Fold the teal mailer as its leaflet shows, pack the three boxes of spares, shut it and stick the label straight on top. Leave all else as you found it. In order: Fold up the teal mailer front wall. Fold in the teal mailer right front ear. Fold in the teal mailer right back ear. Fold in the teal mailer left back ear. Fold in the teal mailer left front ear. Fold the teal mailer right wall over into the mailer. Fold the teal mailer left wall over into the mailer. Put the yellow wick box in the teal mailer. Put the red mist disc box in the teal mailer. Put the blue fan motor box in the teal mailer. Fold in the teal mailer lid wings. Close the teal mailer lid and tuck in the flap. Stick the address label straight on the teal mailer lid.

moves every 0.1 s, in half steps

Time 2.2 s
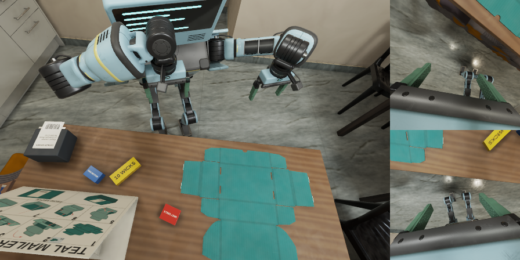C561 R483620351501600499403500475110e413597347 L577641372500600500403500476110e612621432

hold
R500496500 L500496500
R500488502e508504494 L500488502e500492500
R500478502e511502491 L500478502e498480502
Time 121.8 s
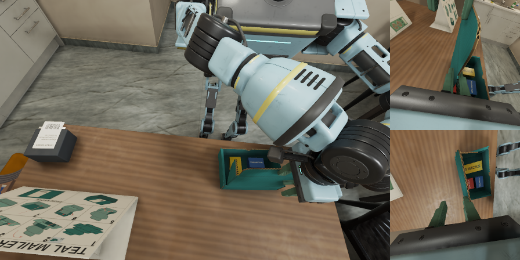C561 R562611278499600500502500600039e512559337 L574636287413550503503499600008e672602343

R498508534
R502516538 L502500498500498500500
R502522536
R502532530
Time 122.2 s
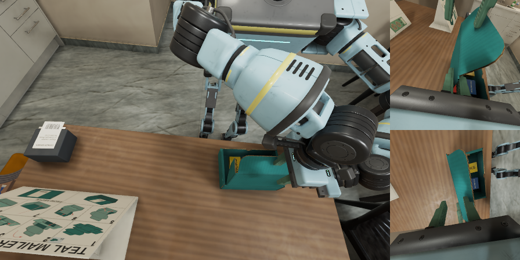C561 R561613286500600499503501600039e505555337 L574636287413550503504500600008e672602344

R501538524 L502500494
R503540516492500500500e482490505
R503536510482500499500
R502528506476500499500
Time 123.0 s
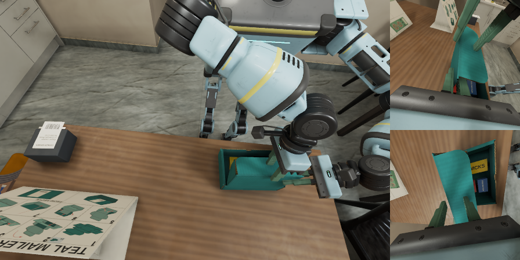C561 R562623289499597476503524597040e499549340 L574636287413550502503500600008e672602344

hold
R500506498
hold
L500500500502500500516
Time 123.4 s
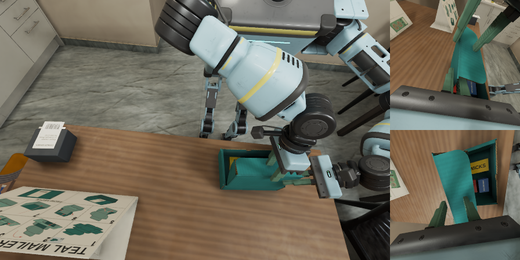C561 R562623289499597476503524597040e499549340 L574636287413550503503500600008e672602344

L504500504
L508500506500500500524
L517500509
L523500513500500500508
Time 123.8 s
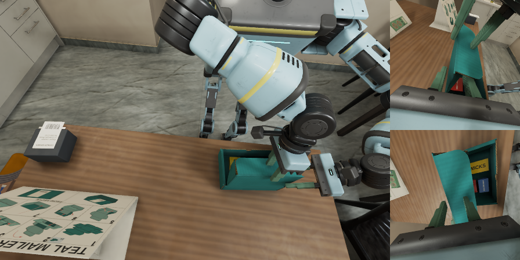C561 R562623289500597476503524597040e499549340 L576635288413550503503500600045e674602345

L531502512
L535502508500500500504e523494519
L536500496e517492513
L537500484500500500460
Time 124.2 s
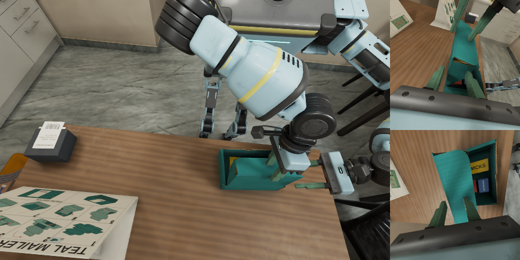C561 R562623289499597476503524597040e499549340 L584635289413550503503500600050e678601348

L549512477500502500460
L558524472500504500460
L538544462500508500465
L507558449500512500500
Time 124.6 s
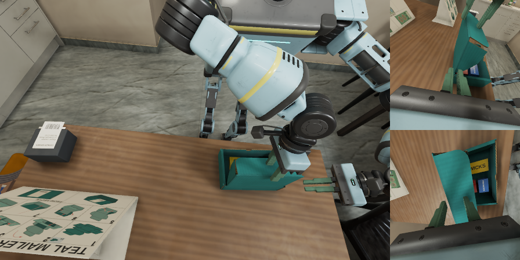C561 R562623289499597476503524597040e498549340 L593642282413550506507500600008e677605348

L477566451500512500500e421528451
L460566462500512500500e415526453
L441556482500514500500e418522463
L428548500500512498500
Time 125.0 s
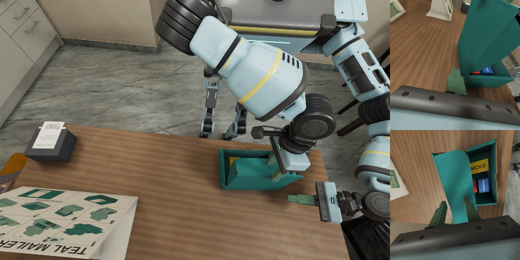C561 R562623289499597476503524597040e499549340 L583655276414549515518500598000e659611338

L425540513500510498500
L435536520500510500500
L462522528
L486508533
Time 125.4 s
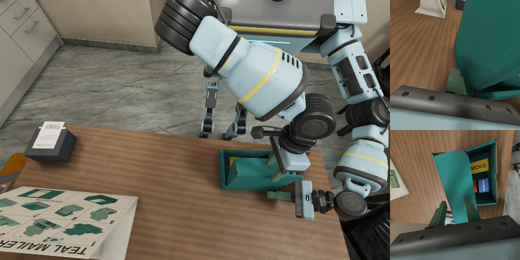C561 R562623289500597476503524597040e499549340 L571661281416550520523500597000e650615336

L501500524
hold
L500500502
L498500500500502500500
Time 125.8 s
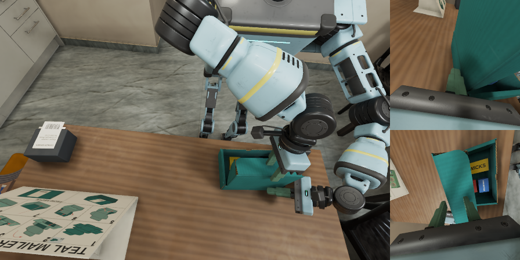C561 R562623289500597476503524597040e499549340 L572661283416550520523500597000e654615338

hold
hold
R499510518500498500496
R500518536
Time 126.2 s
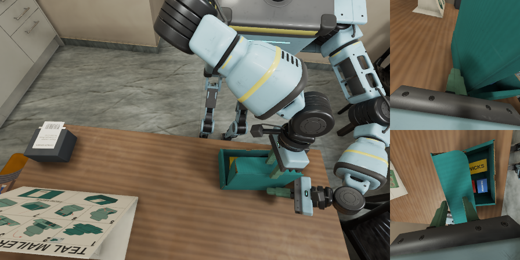C561 R562624292500597476502524597036e498549340 L572661283416550520524500597000e654615338

R500520540498500500500
R500522538496500500500
R500526536494500500500
R500528536494500500500
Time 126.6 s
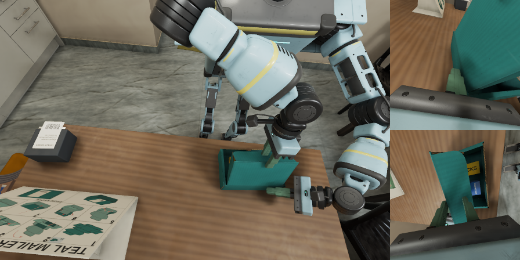C561 R562628300500596473502527596036e497546342 L571661283416550521524500597000e654615338

R500530534494500500503e502500500
R502534530494500500500e498510494
R502536526494500500500e502514492
R501536524494500500500e510508495
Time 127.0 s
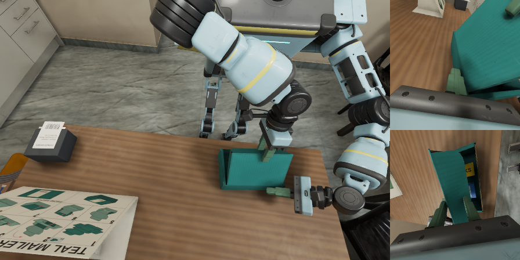C561 R562634307499595468502532595040e497546342 L571661283416550520524500597000e654615338

R501538522494500500500e514504497
R501540518494500500506e516506497
R501542514494500498500e518510495 L500502500
R501542512494500498500e518510495
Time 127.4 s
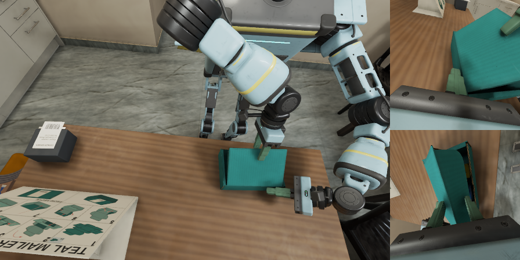C561 R562642311500593463502537593047e500547341 L572661283416550520524500597000e654616338

R499536510490500501497e522508497
R498534508484500501500e518514493
R498530506482502501500e515522489
R500526504484502501500e513522489
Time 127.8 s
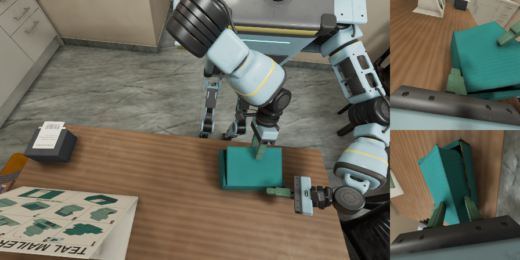C561 R562648313499588453502547588045e504550340 L572661283416550520524500597000e654616338

R500518500490500501500
hold
hold
hold
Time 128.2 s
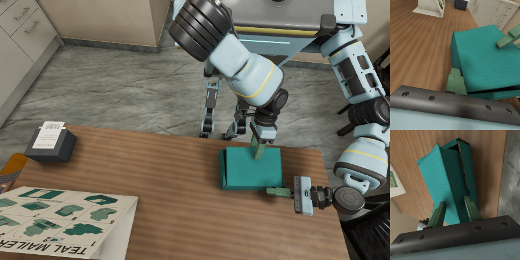C561 R562650313499587450501550587044e505552339 L572661283416550520524500597000e654616338

R500506504502500500514
R501510510504500500528
R501510514510500499500
R501510518516500499513
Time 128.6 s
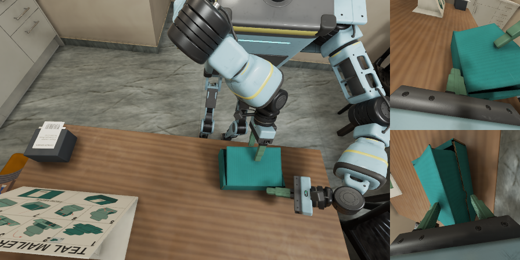C561 R562651315499589455502545589079e505553339 L572661283416550520524500597000e654616338

R501512520522500499500
R501516518524500499500
R501516512524500499500
R500518508524500499500
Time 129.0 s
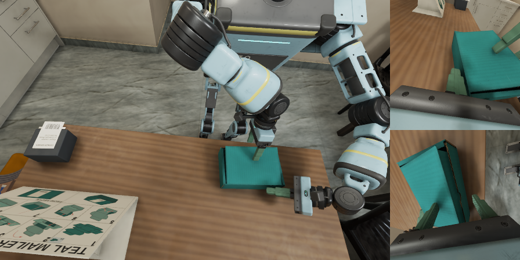C561 R563654318500595470502530595080e501556337 L572661283416550520524500597000e654616338

R500520506520500499500
R500520504516500501500
R500516502
R500510500 L502496498
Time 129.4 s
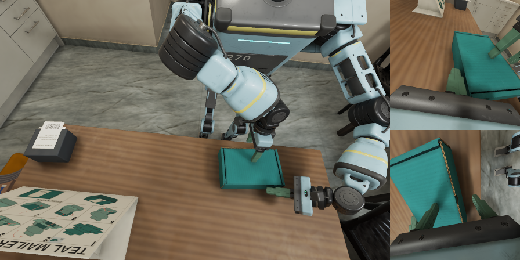C561 R563658319499598479502521598080e500560335 L572661283416550520524500597000e654616338

R500506500 L511484483
R500498500 L520468471
R500474500 L529450478e508466494
R500446498 L536440494
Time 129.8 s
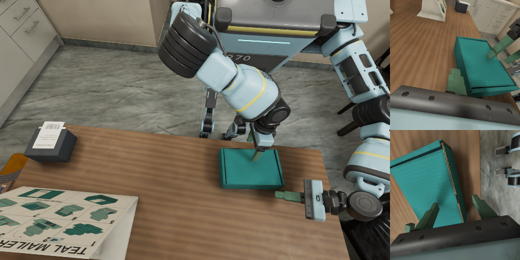C561 R563654319499598479502521598080e499559336 L576653278416550520524500597000e654612336

R500430500 L542432501
R500436502e485462517 L538438506
R500462500e491472513 L522462503
R500486498 L508488502
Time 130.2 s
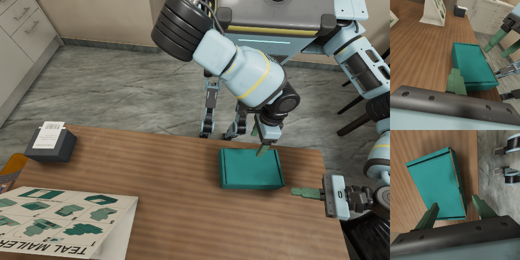C561 R563643319500598479502521598080e496552339 L583643279416550520524500597000e661606338

hold
hold
B499500499
B494500489
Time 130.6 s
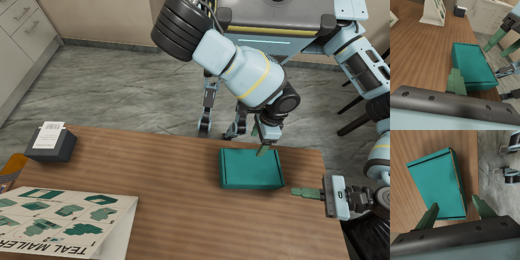C561 R562643319499598479502521598080e496552339 L582643279416550521524500597000e661606338

B484499472
B473498455
L496496506 B467498444
R498498506 B466499442
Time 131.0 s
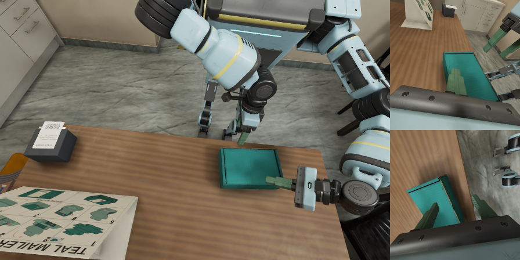C561 R547643332497598479516521596080e486552357 L561642290420550533538500593000e649606337

B470499449
B479499463
B490499482
hold
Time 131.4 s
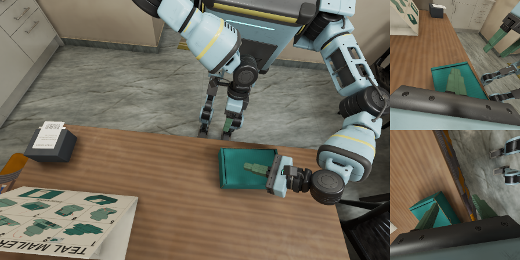C561 R538643342495598479525521594080e478552377 L548642299423550540546500589000e638606337

hold
hold
hold
hold
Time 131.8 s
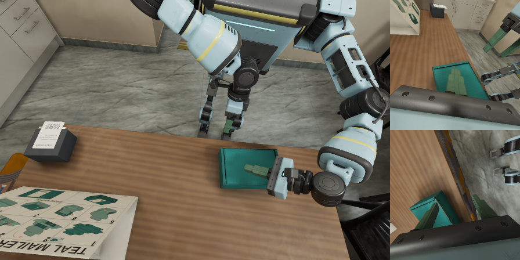C561 R538643341495598480525521595080e478552376 L549643298423550539546500589000e638606337

hold
hold
R458500503494500502460 L516498499506488494530
R414498507488498505460 L534496502513474487500
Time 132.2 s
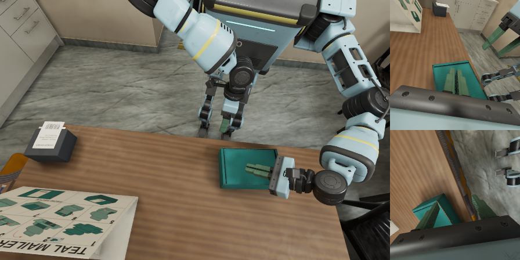C561 R532644342493597477524524594070e476551377 L551643298422551536540496592012e640605337

R398496510486498505460 L540494502515470485500
R401496512486498505469e412500541 L538496502515470485500
R398498510486498505500e400524544 L540498500515470483500
R398498508486500507500e401532548 L540498500515470483500
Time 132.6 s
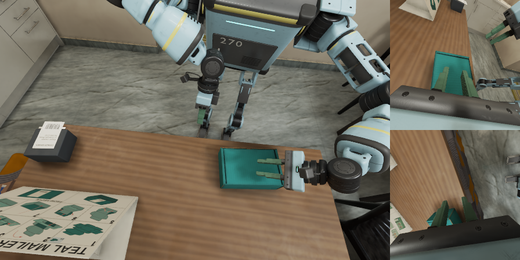C561 R510643344491594466522535591032e456552386 L560642298422557524516482597030e653602341

R398498508486500507500e405536556 L538496502515472485500
R398498510488498507500e406542566 L540494502515472485500
R400498510488498505500e408550576 L540498502515470485500
R400498508486500505500e417548583 L538496500515470485500
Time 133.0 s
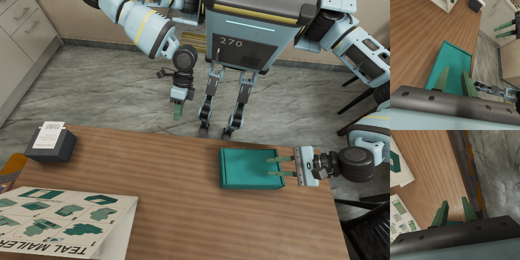C561 R488642346487590457519544588032e435561401 L568641298424564514492470595030e663596345

R400498508486500507500e421556591 L538496500515472483500
R400498508486498507500 L538498500515472483500
R398498508486498507500e442556604 L540496500515470485500
R400498510486498505500 L540496502515470485500
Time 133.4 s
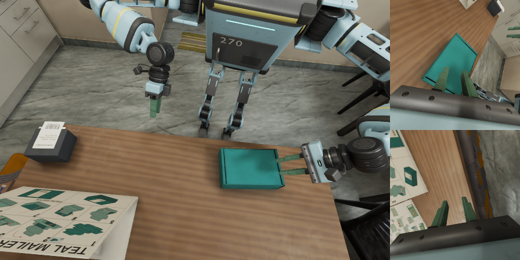C561 R466642348484584448516554583032e420572422 L577640298430571505468462587030e669591349

R400498510486500505500 L540496502515470483500
R398498508486500507500e474546604 L540500502515470483500
R398496508486498507500 L538496500515470485500e517474513
R400498508486498505500 L538496500515470485500
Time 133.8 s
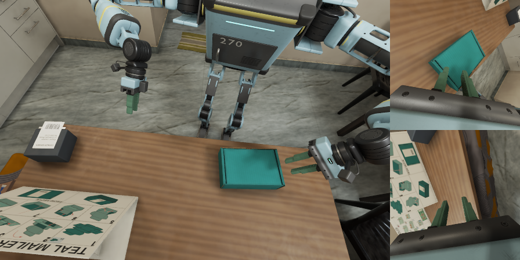C561 R444641350481577440513563577032e415582445 L585639298439579499445458572030e673586352

R400496508484500505500 L538494500515470483500
R400498508486500507500 L540498502515472483500
R400498508486498507500 L540496502515472485500
R400498508486498505500 L540498500515470485500
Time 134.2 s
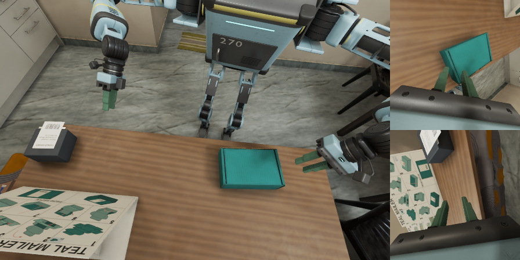C561 R422641352479570432509571570032e415589461 L594639299449586496426459553030e676582355

R400498508486498505500 L538498500515470483500
R400496508486500505500 L538496502515470483500
R400498510486500505500 L538496502515470485500
R400498510486498507500 L540496500515470485500e504482504
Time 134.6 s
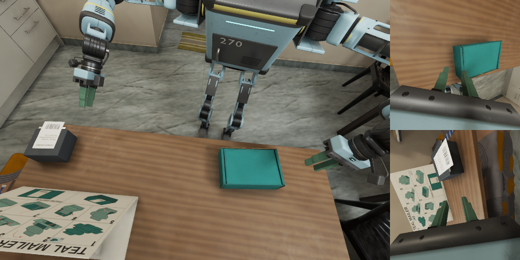C561 R400640354477562425506578562032e417592470 L603638299461592495412464530030e678580357

R398498508486498507500 L540498500515472483500
R402496508486498505500 L538496500515472483500
R410498507488500505500 L536498502513472485500
R420498507488500505500 L534496502513474487500
